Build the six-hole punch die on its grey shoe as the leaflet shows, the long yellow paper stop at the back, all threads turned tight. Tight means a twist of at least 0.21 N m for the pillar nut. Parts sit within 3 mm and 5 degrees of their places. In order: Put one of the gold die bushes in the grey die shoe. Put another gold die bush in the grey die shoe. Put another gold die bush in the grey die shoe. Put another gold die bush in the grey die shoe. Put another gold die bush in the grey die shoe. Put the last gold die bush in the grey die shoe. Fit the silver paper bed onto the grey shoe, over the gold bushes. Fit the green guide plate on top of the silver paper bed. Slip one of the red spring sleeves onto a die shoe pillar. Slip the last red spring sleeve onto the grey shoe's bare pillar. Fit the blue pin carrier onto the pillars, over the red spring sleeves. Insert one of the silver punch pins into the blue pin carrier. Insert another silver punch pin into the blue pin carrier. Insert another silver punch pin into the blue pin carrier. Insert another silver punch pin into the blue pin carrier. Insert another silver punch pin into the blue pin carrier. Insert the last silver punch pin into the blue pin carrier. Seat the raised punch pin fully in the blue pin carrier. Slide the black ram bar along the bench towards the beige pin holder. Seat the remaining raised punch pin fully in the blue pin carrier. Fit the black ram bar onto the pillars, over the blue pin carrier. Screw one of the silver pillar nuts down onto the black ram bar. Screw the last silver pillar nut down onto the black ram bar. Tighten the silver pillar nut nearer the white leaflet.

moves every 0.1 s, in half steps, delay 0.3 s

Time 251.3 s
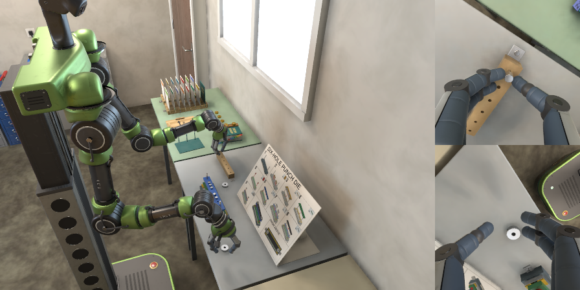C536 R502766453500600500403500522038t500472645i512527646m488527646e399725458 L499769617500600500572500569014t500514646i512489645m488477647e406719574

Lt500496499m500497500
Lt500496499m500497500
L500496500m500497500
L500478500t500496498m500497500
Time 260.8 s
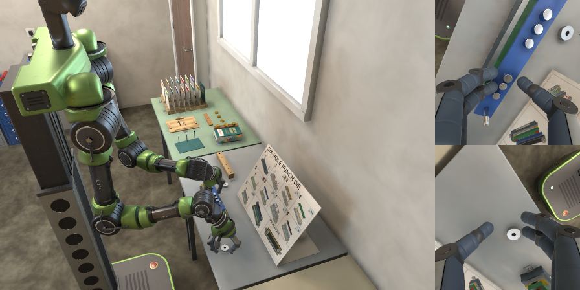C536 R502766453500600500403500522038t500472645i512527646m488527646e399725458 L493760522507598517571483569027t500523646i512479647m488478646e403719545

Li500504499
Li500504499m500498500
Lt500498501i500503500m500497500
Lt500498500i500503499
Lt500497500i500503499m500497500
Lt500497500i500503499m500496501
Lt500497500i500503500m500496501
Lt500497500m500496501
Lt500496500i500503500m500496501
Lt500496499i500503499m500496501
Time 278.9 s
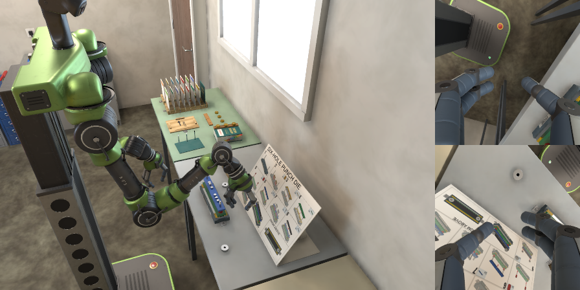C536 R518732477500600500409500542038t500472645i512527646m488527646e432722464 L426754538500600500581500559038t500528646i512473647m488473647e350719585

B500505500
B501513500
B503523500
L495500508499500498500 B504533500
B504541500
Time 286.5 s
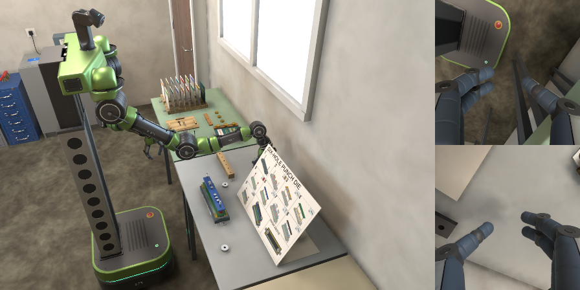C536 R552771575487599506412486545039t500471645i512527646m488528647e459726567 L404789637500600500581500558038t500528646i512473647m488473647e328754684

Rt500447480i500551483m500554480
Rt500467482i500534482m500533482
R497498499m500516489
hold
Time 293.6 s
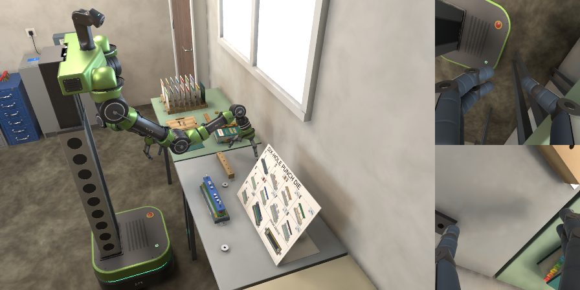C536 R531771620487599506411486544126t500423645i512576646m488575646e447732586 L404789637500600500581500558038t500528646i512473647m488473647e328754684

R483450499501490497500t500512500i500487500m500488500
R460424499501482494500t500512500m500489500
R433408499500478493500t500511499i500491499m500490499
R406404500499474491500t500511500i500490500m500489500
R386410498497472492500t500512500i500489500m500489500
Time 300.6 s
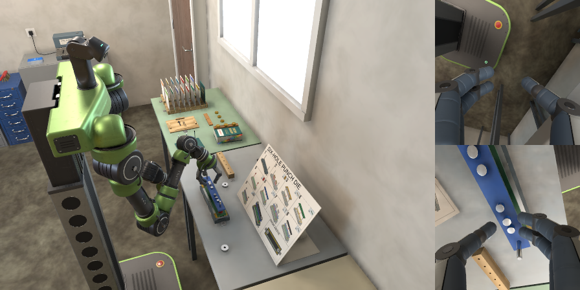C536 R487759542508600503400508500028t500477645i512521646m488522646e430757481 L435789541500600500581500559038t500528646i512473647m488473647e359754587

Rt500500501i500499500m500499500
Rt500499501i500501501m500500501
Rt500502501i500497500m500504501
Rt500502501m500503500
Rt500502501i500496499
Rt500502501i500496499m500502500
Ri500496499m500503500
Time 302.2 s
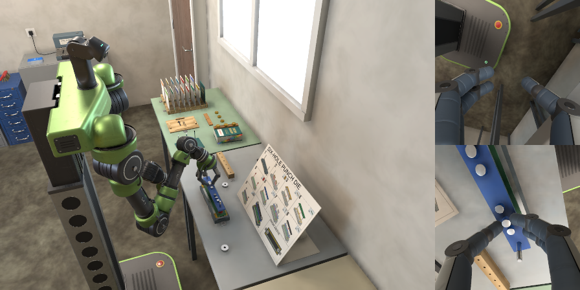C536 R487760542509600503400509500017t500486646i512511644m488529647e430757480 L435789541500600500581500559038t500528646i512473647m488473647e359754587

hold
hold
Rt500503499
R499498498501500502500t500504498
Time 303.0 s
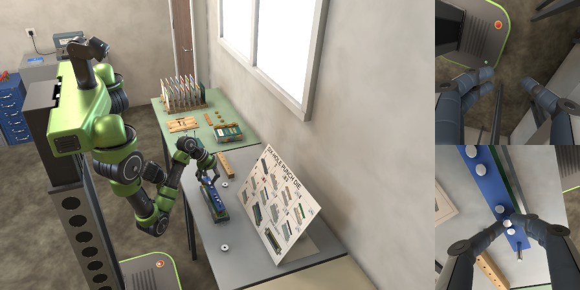C536 R487760542508600503400508500016t500489646i512512645m488533646e430757480 L435789541500600500581500559038t500528646i512473647m488473647e359754587

R502498499499500510500
R502498499500500507500
hold
hold
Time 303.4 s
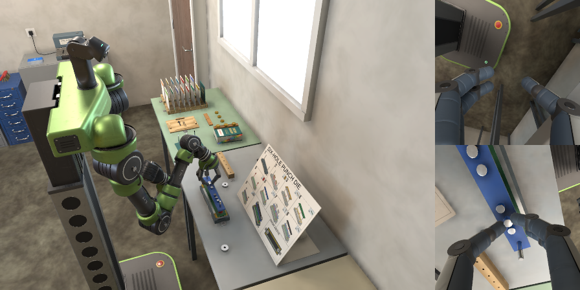C536 R487759542502600502400502500016t500489645i512512645m488533646e432756482 L435789541500600500581500559038t500528646i512473647m488473647e359754587

hold
hold
R500500500
hold
hold
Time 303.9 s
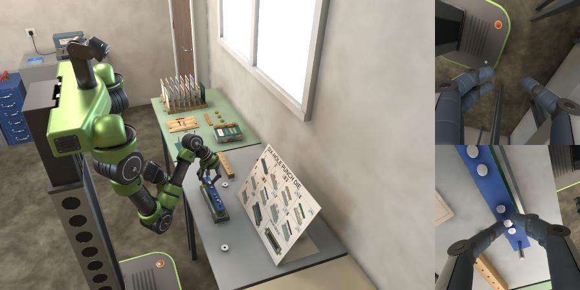C536 R487759542499600502400499500016t500489645i512512645m488533646e433756483 L435789541500600500581500559038t500528646i512473647m488473647e359754587

hold
hold
hold
R499500498
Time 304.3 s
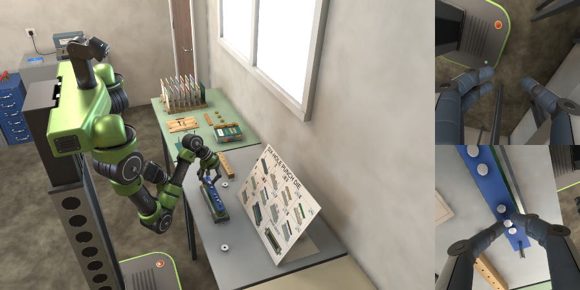C536 R487759542499600502400499500016t500489645i512512645m488533646e434756483 L435789541500600500581500559038t500528646i512473647m488473647e359754587

hold
R499502498
R499502498
R499502498
R499502498
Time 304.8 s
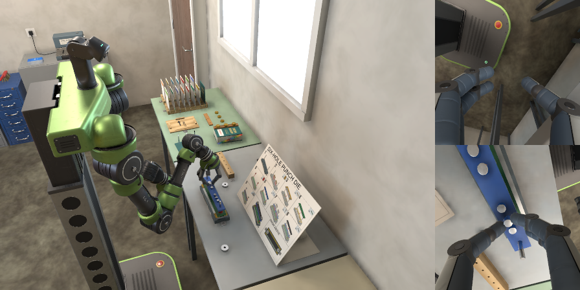C536 R488760542499600502400499500016t500489645i512512645m488533646e434756483 L435789541500600500581500559038t500528646i512473647m488473647e359754587

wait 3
R499500498
R502498499501500502500
R502498499499500506500
R503500501497500507500
R501500502495500503500
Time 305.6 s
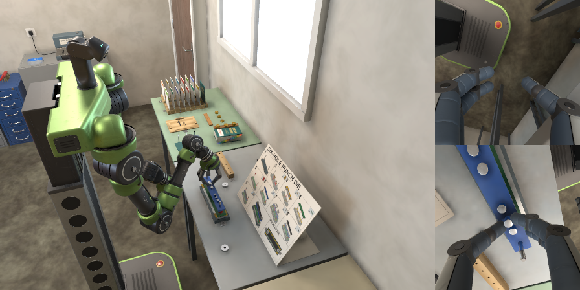C536 R488760542499600502400499500015t500490645i512512645m488533646e433756483 L435789541500600500581500559038t500528646i512473647m488473647e359754587

R498500504493500500500
R494500501494500494500
R493498500496500490500
R492498498500500488500
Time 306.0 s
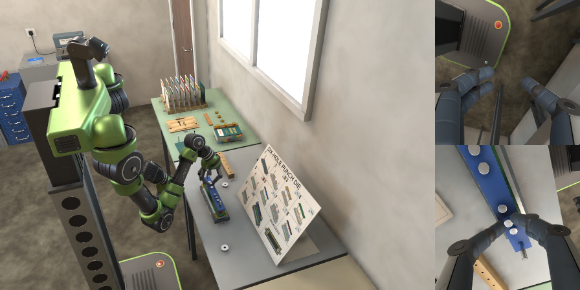C536 R488760543496600500400496500016t500490645i512513645m488533646e435755485 L435789541500600500581500559038t500528646i512473647m488473647e359754587

R493498497505500490500
R496498493509500492500
R497498492511500495500
R499500491510500501500
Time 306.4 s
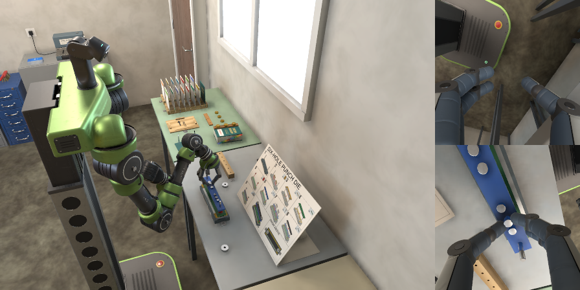C536 R487760543501600498400501500016t500490645i512513645m488533646e434755485 L435789541500600500581500559038t500528646i512473647m488473647e359754587

R500498493510500505500
R502498496507500507500
R503498498504500510500
R504500500499500510500
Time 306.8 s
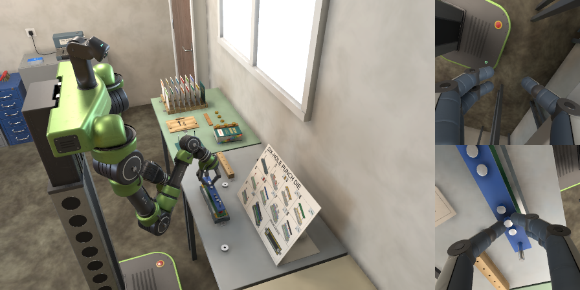C536 R487760542503600504400503500016t500490645i512513645m488533646e432757482 L435789541500600500581500559038t500528646i512473647m488473647e359754587

R504500500495500510500
R504500502493500507500
R499500503490500504500
R498500504492500498500
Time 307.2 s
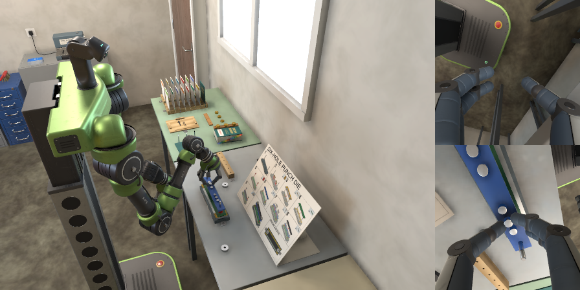C536 R488760542498600505400498500016t500490645i512513645m488533646e433756482 L435789541500600500581500559038t500528646i512473647m488473647e359754587

R494498501496498493500
R494500499500500493500
R495500496503500493500
hold
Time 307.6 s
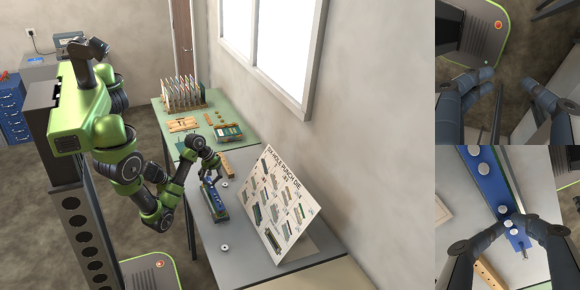C536 R488760543496600500400496500016t500490645i512513645m488533646e435755484 L435789541500600500581500559038t500528646i512473647m488473647e359754587

hold
hold
R499500498
R499502498
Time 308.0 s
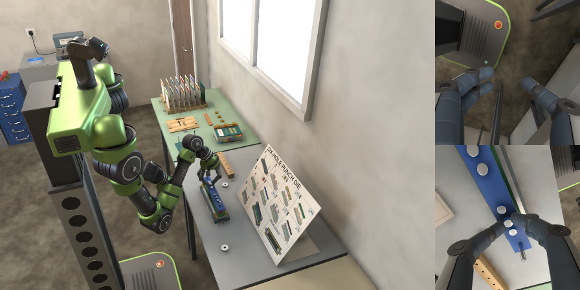C536 R488760542499600501400499500016t500490645i512513645m488533646e433756483 L435789541500600500581500559038t500528646i512473647m488473647e359754587

hold
hold
hold
Rt500499500i500498499
Rt500499500i500499500
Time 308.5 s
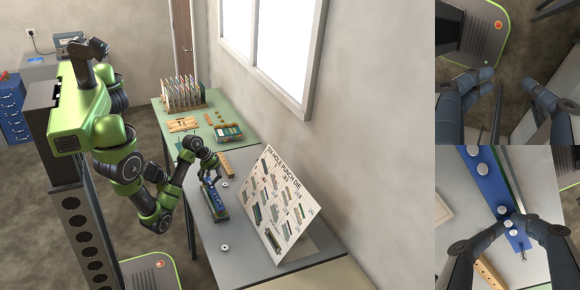C536 R488761542499600501400499500016t500490645i512513645m488533646e433756483 L435789541500600500581500559038t500528646i512473647m488473647e359754587

Ri500501500m500501500
Rt500499500i500503500m500503500
Rt500497500i500504500m500504500
Rt500496500i500505500m500505500
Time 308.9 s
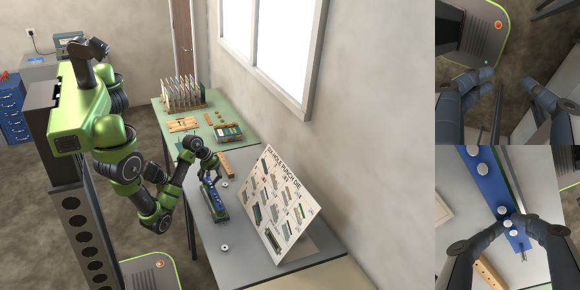C536 R488761542499600501400499500017t500488645i512513645m488533646e433756483 L435789541500600500581500559038t500528646i512473647m488473647e359754587

Rt500485500i500511501m500507500
Rt500486500i500510501m500504500
Ri500508501m500500501
Rm500496500
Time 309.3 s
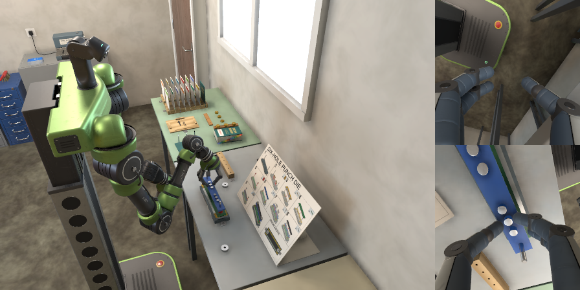C536 R488761542499600501400499500024t500485645i512517645m488536646e433756483 L435789541500600500581500559038t500528646i512473647m488473647e359754587

Rm500494500
Rm500493500
Ri500501500m500493500
R497496499m500492500
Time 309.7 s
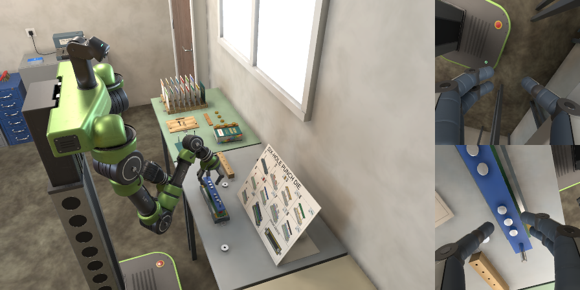C536 R488761542499600501400499500042t500472645i512526646m488537647e433756483 L435789541500600500581500559038t500528646i512473647m488473647e359754587

R497490499
R497480499
R499474498
R499476498
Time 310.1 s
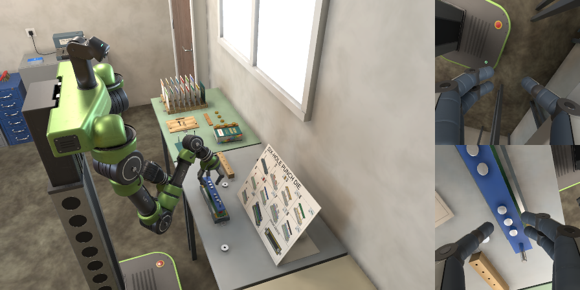C536 R488760542499600501400499500038t500472645i512527647m488528647e433756483 L435789541500600500581500559038t500528646i512473647m488473647e359754587

hold
hold
hold
hold
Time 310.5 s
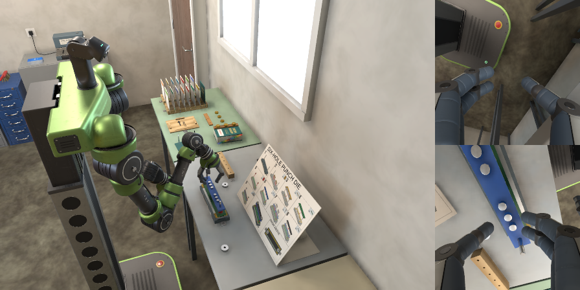C536 R488757542499600502400499500038t500472645i512527647m488527647e434755485 L435789541500600500581500559038t500528646i512473647m488473647e359754587

R506484487500502500500 L499480506t500503500i500497500m500497500
R517468475500504500500 L501460513500502500500
R538456451500508500500 L514444534500504500500
R558452426500512500500 L530438552t500501500
R573452405500516500500 L556440571500506500500
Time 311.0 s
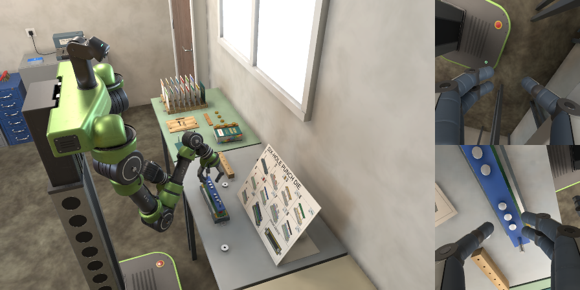C536 R488756542499600501400499500038t500472645i512527647m488527647e435755485 L435788541500600500581500559040t500530646i512472647m488472647e359754587

R582456393499518498500 L579446582502506499500
R586462385497518499500 L598454585502508499500
R589468386497516499500 L609460585
R587474390497516499500 L619466582502508499500
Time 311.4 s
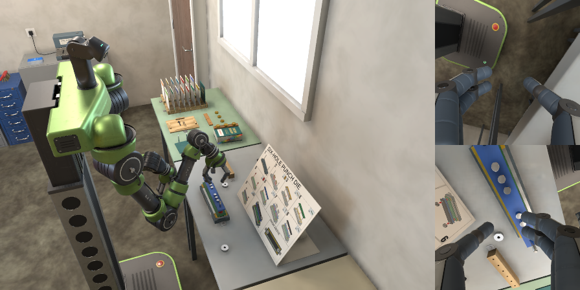C536 R496749533499600502400499506038t500472645i512527647m488527647e440754485 L439780548500600499582501557044t500531646i512470647m488470647e357755582

R579482397499516498500 L624468578502508499500
R564490413499512498500 L627470572502508499500
R547496435499510498500 L629472568502506499500
R528500461 L631474562501506497500
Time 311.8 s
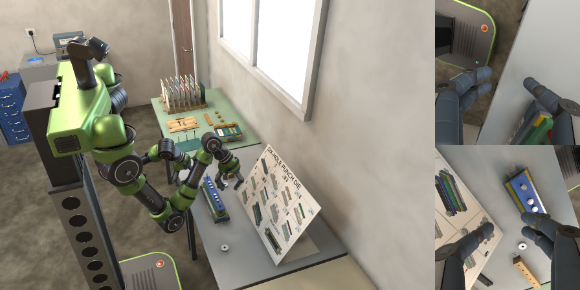C536 R510744514499600501401499515038t500472645i512527647m488527647e448753482 L456773561499600499584501554044t500531646i512470647m488470647e368759568

R512500481 L631476560501506497500
L634476556501508497500
L636478552502508499500
L638478548502508499500
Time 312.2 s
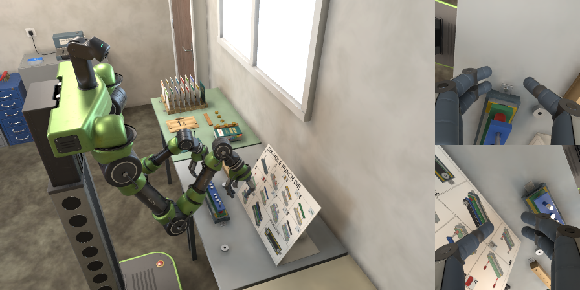C536 R519743503500600501402499522038t500472645i512527647m488527647e452752479 L477769572499600499586501550044t500531646i512470647m488470647e390760565

L638480544502506499500
L640480540501506497500
L640482536501506497500
L644486531501508497500
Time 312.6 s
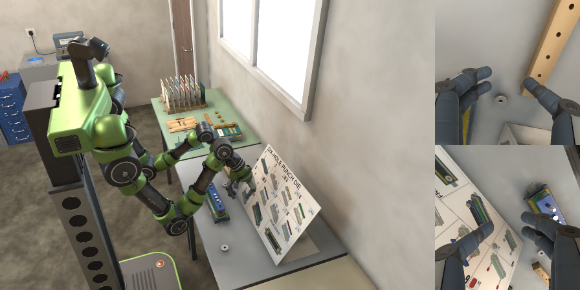C536 R520743502500600500402500522038t500472645i512527647m488527647e452752478 L502765582499600500589501546044t500531646i512470647m488470647e417754568

L644488524501508497500
L645492518501508497500
L644496512501506497500
L639506501501506497500
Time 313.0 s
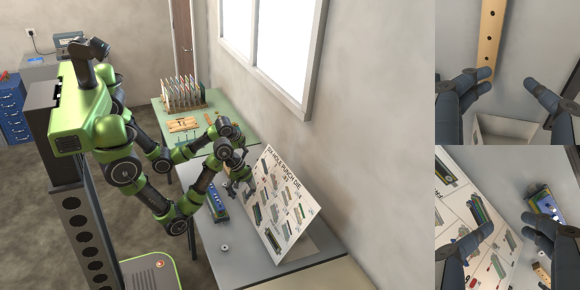C536 R520743502500600500402500522038t500472645i512527647m488527647e452752478 L526763588499600500590501543044t500531646i512470647m488470647e436744571

L630516490501506497500
L607532478501506497500
L579544472
L547554473501504497500
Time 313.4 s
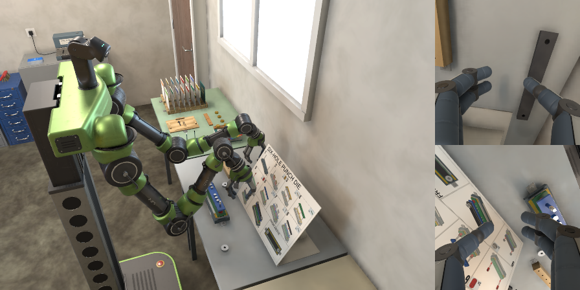C536 R520743502500600500402500522038t500472645i512527647m488527647e452752478 L546763590499600500592501540044t500531646i512470647m488470647e449733573

L523552481
L507538489
L501522494
hold
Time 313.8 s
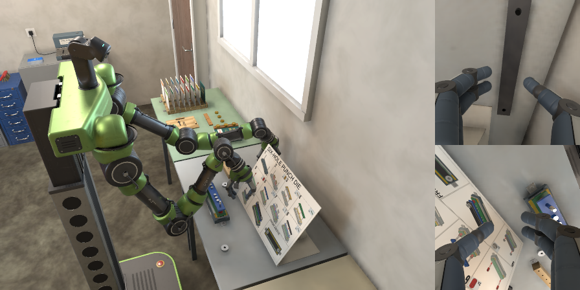C536 R520743502500600500402500522038t500472645i512527647m488527647e452752478 L561769586499600500593501537044t500531646i512470647m488470647e459721572

hold
hold
hold
hold
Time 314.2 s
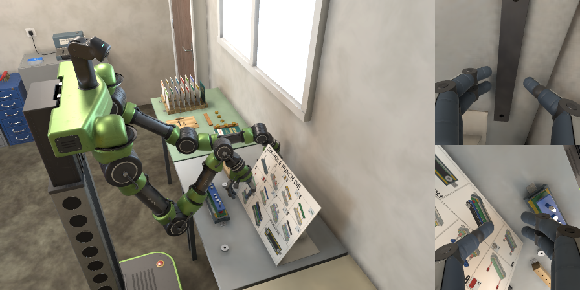C536 R520743502500600500402500522038t500472645i512527647m488527647e452752478 L563774585500600500593500536044t500531646i512470647m488470647e460721571

hold
R497498502
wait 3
L496508500500502500500t500499500m500501500
L494518501500504500500t500495499i500504499m500504499
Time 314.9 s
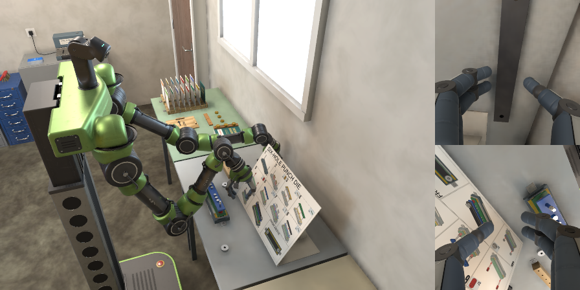C536 R520743502500600500402500522038t500472645i512527647m488527647e452752478 L563774585500600500593500536044t500531646i512470647m488470647e460721571

L492524503t500497500i500503500m500503500
L495524503t500494499i500505499m500505499
L497518502500502500500t500500501i500499500m500500501
L497514502t500501500i500500501m500499500
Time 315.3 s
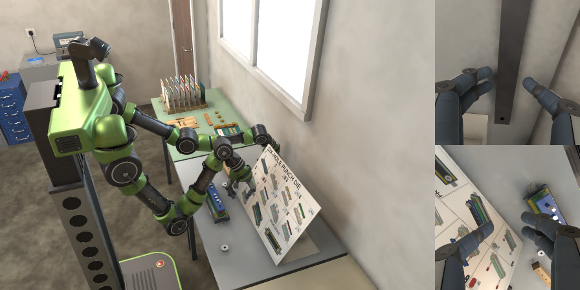C536 R520743502500600500402500522038t500472645i512527647m488527647e452752478 L562776585500600500594500535040t500529645i512472646m488472647e459721571

hold
Lt500501500
hold
hold
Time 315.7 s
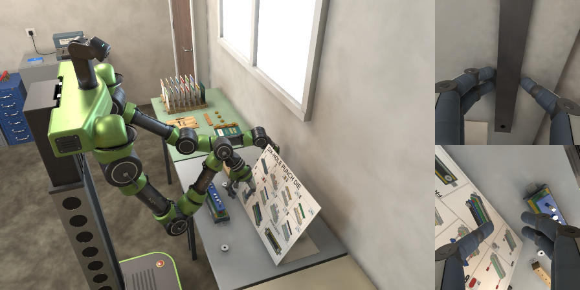C536 R520743502500600500402500522038t500472645i512527647m488527647e452752478 L562779585500600500594500534037t500528646i512473647m488473647e459722571

Lt500495500i500506500m500505500
hold
Lt500495500
Lt500498500i500506500m500505500
L497502499t500501500i500501500m500505500
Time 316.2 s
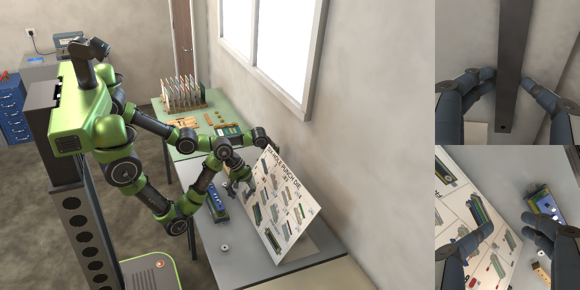C536 R520743502500600500402500522038t500472645i512527647m488527647e452752478 L562779585500600500594500534035t500526646i512474647m488474647e459721572

Lt500499500i500502500m500501500
Lt500492498i500506498m500504499
Lt500486495i500510496m500508497
Lt500482494i500514496m500512496
Li500513496
hold
L497500499t500485495
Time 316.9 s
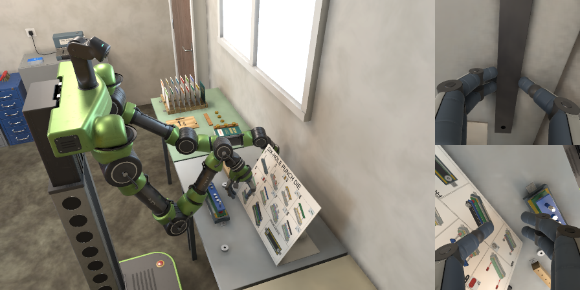C536 R520743502500600500402500522038t500472645i512527647m488527647e452752478 L562779586500600500594500534027t500523645i512479646m488478646e459721572

Lm500512496
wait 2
L492490505502498499500
L483480515503494498500
L468470532507486496500
L449466546511478495500
L423460557515468493500
L403456563515462493500
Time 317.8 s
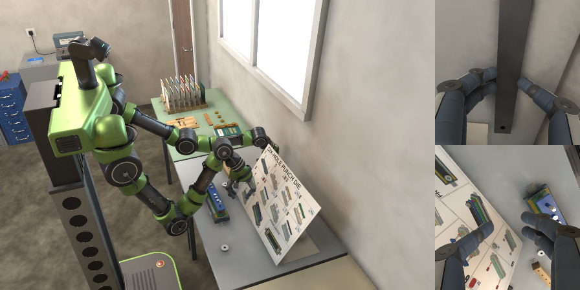C536 R520743502500600500402500522038t500472645i512527647m488527647e452752478 L561779586500600501594500535027t500522645i512479647m488479646e458723572

L387452556514460492500
L375450545512460493500
L369452527510460494500
L365452511507462493500
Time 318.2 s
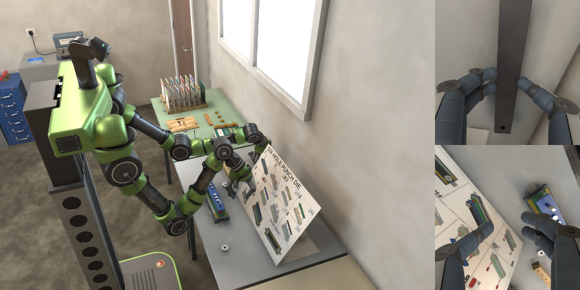C536 R520743502500600500402500522038t500472645i512527647m488527647e452752478 L549772596503600509586493551027t500522645i512479647m488479646e446736572

L364454490504468495500
L366458470500474496500
L376462448496482498500
L387468424494492501500
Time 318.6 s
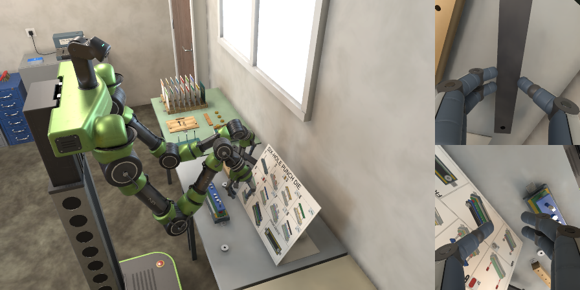C536 R520743502500600500402500522038t500472645i512527647m488527647e452752478 L532765601505599514574487566027t500522645i512479647m488479646e436744571

L408472402492504505500
L428478384490514506500
L449480372489524509500
L463484365489532509500
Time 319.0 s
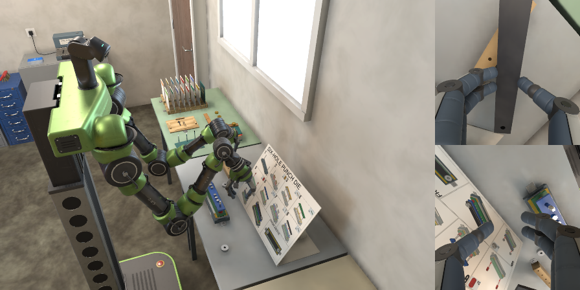C536 R519743502500600500402500522038t500472645i512527647m488527647e452752478 L511759595506599514566486574027t500522645i512479647m488479646e423751568

L476484359490538511500
L484484357490540511500
L490480358491542508500
L492478359492542505500
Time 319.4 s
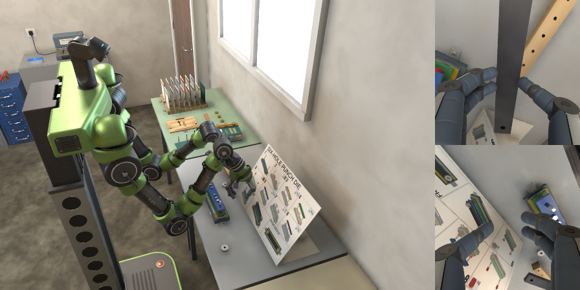C536 R520743502500600500402500522038t500472645i512527647m488527647e452752478 L502756576504600508573492568027t500522645i512479647m488479646e417754563

L492478366493540504500
L491478379495536503500
L490478400496528500500
L491482425496520500500
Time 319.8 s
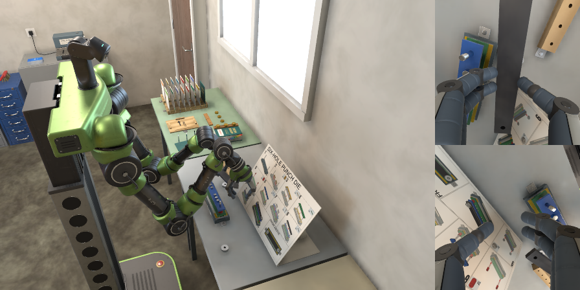C536 R520743502500600500402500522038t500472645i512527647m488527647e452752478 L499754553500600503587498550027t500522645i512479647m488479646e419753557

L493488455497512499500
hold
L497496492
hold
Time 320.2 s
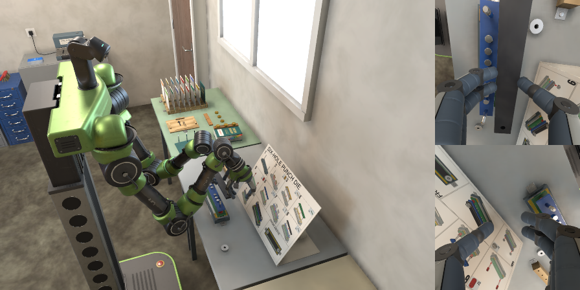C536 R520743502500600500402500522038t500472645i512527647m488527647e452752478 L498751535500600501594500534027t500522645i512479647m488479646e420751551

hold
hold
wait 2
L499498503
hold
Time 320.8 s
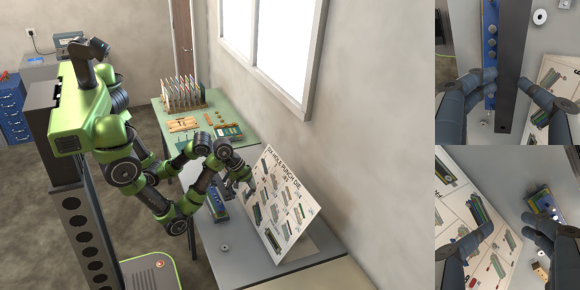C536 R520743502500600501402500522038t500472645i512527647m488527647e452752478 L498750533500600501595500532027t500522645i512479647m488479646e421751550

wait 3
L480498494
L465498489
L454502486
L457504487
